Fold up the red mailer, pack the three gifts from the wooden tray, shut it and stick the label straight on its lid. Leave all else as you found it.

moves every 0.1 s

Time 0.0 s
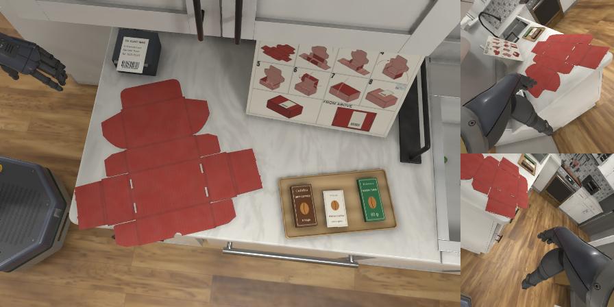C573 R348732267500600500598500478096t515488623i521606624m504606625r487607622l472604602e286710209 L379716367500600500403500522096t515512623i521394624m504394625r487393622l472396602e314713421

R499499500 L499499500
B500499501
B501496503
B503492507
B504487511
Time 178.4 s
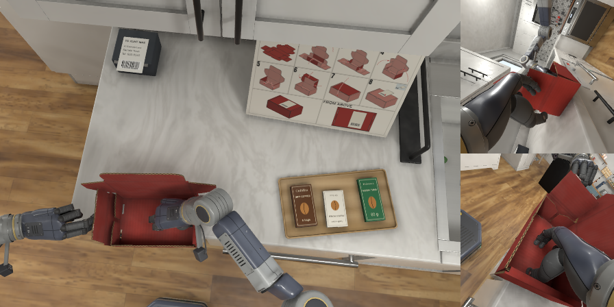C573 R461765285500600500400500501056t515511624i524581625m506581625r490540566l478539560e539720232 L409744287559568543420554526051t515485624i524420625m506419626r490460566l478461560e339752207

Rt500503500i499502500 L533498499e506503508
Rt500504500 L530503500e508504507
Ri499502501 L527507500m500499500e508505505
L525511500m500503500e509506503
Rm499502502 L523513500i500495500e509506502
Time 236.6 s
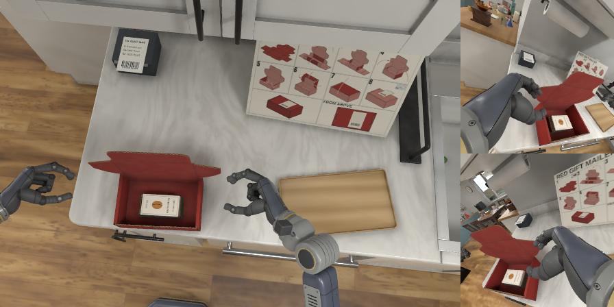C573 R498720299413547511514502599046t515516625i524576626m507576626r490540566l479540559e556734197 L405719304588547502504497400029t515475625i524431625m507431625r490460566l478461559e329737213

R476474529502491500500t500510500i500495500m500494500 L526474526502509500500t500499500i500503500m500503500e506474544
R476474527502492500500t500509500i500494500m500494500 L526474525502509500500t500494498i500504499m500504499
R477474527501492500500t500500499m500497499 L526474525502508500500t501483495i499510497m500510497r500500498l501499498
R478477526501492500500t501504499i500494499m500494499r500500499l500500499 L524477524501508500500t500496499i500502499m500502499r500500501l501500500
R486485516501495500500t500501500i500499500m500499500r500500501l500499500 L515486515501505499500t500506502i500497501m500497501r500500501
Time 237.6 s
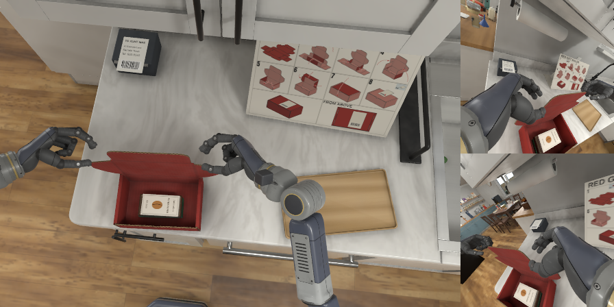C573 R486706314412547498498500600022t515529624i524566625m507565625r490540565l479539559e549720222 L419706317588547489487500401026t515474624i523433625m507433625r490460566l479461559e337723238

R500501501i500501500m500502500 L500500501
R501501500r500500501l500500501 L500500501
hold
hold
hold
hold
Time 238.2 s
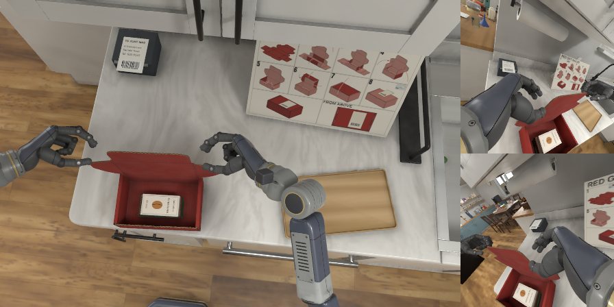C573 R486707315412547498498500600026t515527624i524567625m507568625r490541566l478539560e549720222 L419706318588547489487500401026t515474624i523433625m507433625r490460566l479461559e338723238

R490500500t500504500i500496500m500495500e499496503 L510499498t500495500i500504500m500504500
R480499500 L520499498
R477499500i500496500 L523499498t500495500i500505500m500505500
R477500499t500503500i500496500m500495500 L522500498t500496500i500505500m500505500e505494508
R477499499i500496500m500495500 L523500498t500496500i500505500m500504500
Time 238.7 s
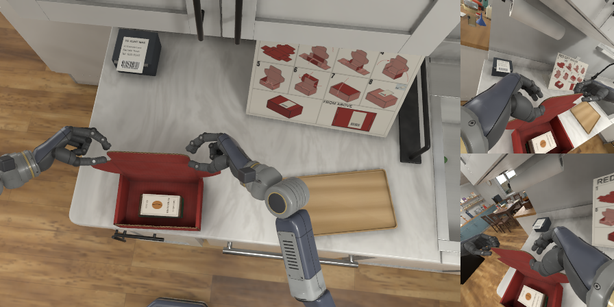C573 R477707315412547498498500600017t515531624i524563625m507562625r490541566l478539560e548719224 L428706318588547488487500401015t515468624i524438625m507438625r490460566l479461559e340722241

R479498499t500503500i500496500m500495500 L521499497t500496500i500505500m500505500
R487499499i500496500m500495500 L513499497t500496500i500505500m500505500
Rt500503500i500496500m500495500 Lt500496500i500505500m500505500
Rt500503500i500496500m500495500 Lt500496500i500505500m500505500
Rt500503500i500495500m500495500 Lt500496500i500505500m500505500
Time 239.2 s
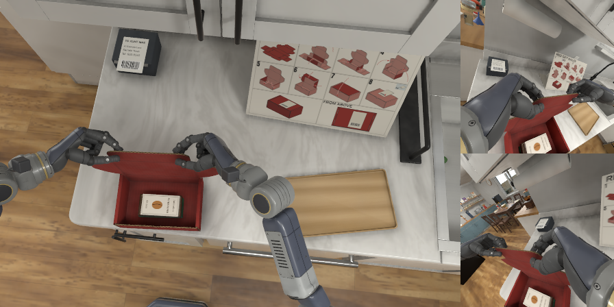C573 R471707316412547498498500600006t515535624i524556625m507554625r490541566l478539560e546719226 L434706317588547489487500401002t515463624i524446626m507445625r490460566l479461559e342721243

Rt500503500i500495500 Lt500499500i500502500m500502500
R500500498502500500500t500503500i500495500 L500500499501500500500t501494497i499503498m499502498r500500499
R500500495508500500500t500502499i499499499m500498499 L500500495508500500500t501487495i498506497m499504497r500500497l500500498
R500500492515500500500t501508497i499497498m499495497r500500498l501500498e502517489 L500500492515500500500t502482493i498508496m499506496l501500497
R499500490519500499500t501514495i498494497m499492496r500500497 L499500490518500500500t501484494r500500497
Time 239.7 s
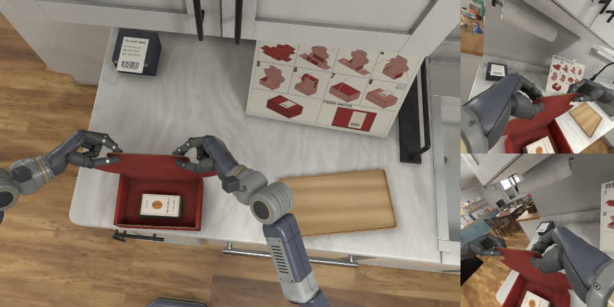C573 R471707314412547504498488599000t515537624i524553625m507551625r490541565l479539559e547723223 L434706316588547494487511401000t516461624i524447625m506448624r490460564l479461558e341725240

R500501489519500499500t501515495i498492497l501500497 L499501490519500499500r500500497l501499497
R500502489519500499500r500500497 L499502489519500499500i498509496m500505498r500500497
R500503489519500499500i498491496m499493496r500500497l500500498 L500503488519500499500m500504498r500500497l500500498e501524484
R500505487519500499500l500500498 L500504487519500499500i497511496r500500497l500500498
R500506486518500500500t499513495r500500497l500500498 L500505486519500500500
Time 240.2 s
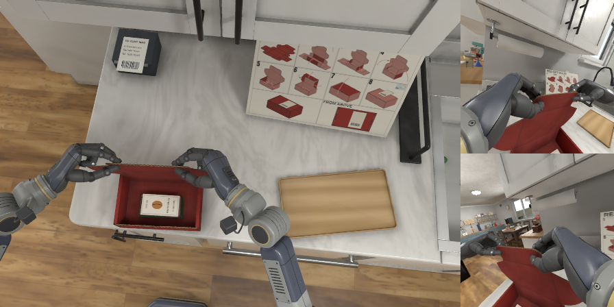C573 R471707309413544521498453588000t517539623i524554625m506550625r490540561l479540555e544738214 L434707311589545511488546412000t517460624i524445626m506449624r490460560l479461554e341738231

R499508486518499499500 L500507486519500500500t498486495r500499497l500499498
R499510486519499499500i497489496r500501497l500501498e481530482 L500509486519501499500
R499513486519500499500 L500512486519501499500
R499515487518500499500 L500515487519500500500i498513495m500503499r500499499l500499499
R499517488518500499500t496511496i497488495r499501498l500501498 L500516488518500500500
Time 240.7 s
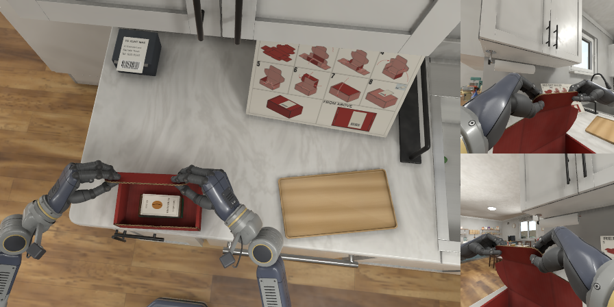C573 R470711301413535536497425566000t518540623i524555626m506551625r490541558l479541553e533755204 L433710303590536527490574434000t518459623i524444626m506447624r490459557l479460552e350755218

R499518489518499499500 L501517489518500500500t496488496m500505498r499499499l500499499
R499520490519499499500 L501518490519501500500
R499521490519500499500i498492497m499489495r500501499 L501519490519501500500t497487495i497509496m499507497r499499499
R499521490518500499500 L501520490519501499500t499485494i497507497
R499522491518499499500i499496498m499488495 L501521491518501499500
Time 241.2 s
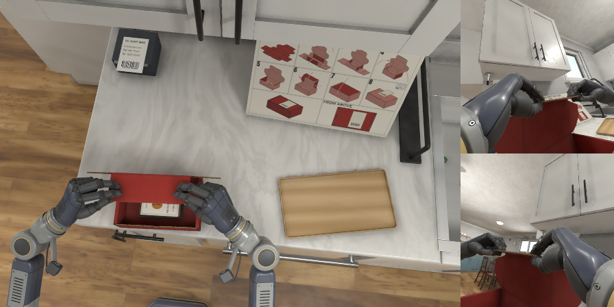C573 R470719296414522547496407536000t515538624i523550624m507555626r490542556l478541551e517766196 L433719297590523537491593464000t514461624i523450624m507444625r490458556l478459551e368768205

R499525493517498498500 L501524494518501500500i499504498
R498526496515499498500 L501524496516501500500
R498518499509499499500 L501516499509500500500
R498510502t504511496i500497499m496483492 L502508501t505486495m498514494r500499500
Rt504511496m496482491 Lm498516492
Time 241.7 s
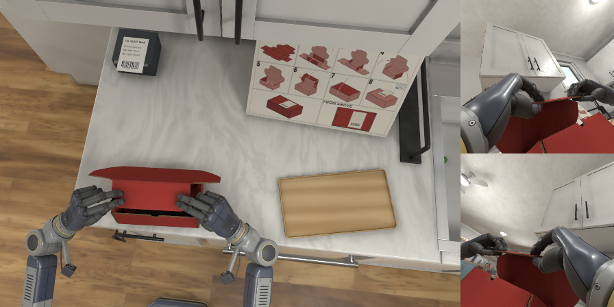C573 R470727293414512550494401513000t512539623i523550624m508557628r490543556l478541551e512768194 L433727295590513542492599486000t511460624i524450624m507441627r490457556l478459551e374770201

hold
R499502500499500500500 L501500498500501501500
Rt505512495i499498499m499485492 Lt506486495
Rm500484492
hold
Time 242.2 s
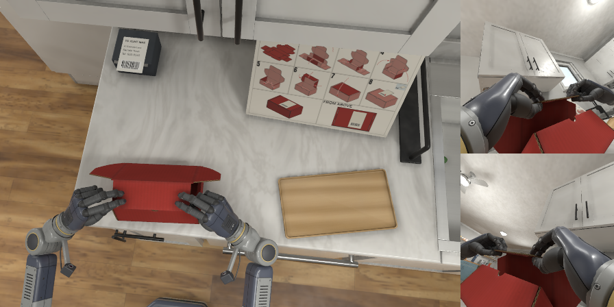C573 R470727293414512550494401513000t512539623i523550624m505556627r490543556l478541551e511768194 L433727295590514541491599487000t512460624i524449624m505443626r490457556l478459551e374770202

hold
R498500498t504512496m496483490 L500498499499500500500
R498498496497499500500 L500496497497500500500
R499497495496499500500 L501495495497500500500
R499496495496500500500 L501495494497500500500t506485494
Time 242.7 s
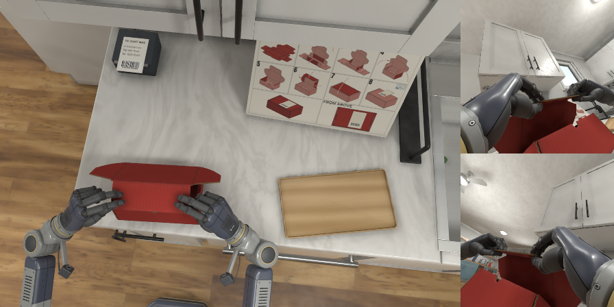C573 R470726292414513550494401516000t514539623i523551624m507554626r490543556l478541551e511769193 L433726294590515541491598484000t513461624i524449624m505445626r490457556l478459551e374770201

R499496495496500500500 L501495494497500500500
R499497495496500500500e503501496 L501495495497500500500e498501496
R499496495496500500500 L500494495497500500500e497501496
R499496494496499500500t505513496 L500494494497500500500
R499495494496499500500 L501494493497500500500m500509495
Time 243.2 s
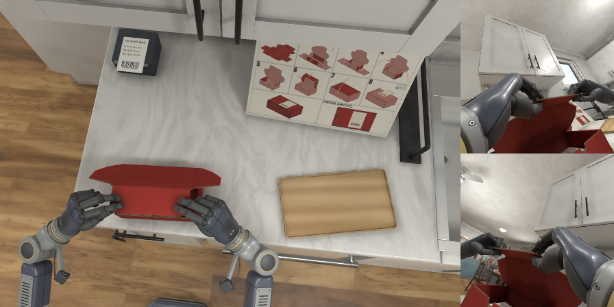C573 R470723290414516549494403522000t514539623i523552624m507552626r490543556l478541551e512769190 L433723291590517540491597478000t514461624i524449624m505447624r490457556l478459551e374771198

R499495494497500500500 L501494493497500500500
R498495493497500500500 L501494493497500500500
R498495493497499500500m498487492 L500494494497500500500
R498496494497499501500 L500495495
L501497497499500500500t505484494i498507498m500507496
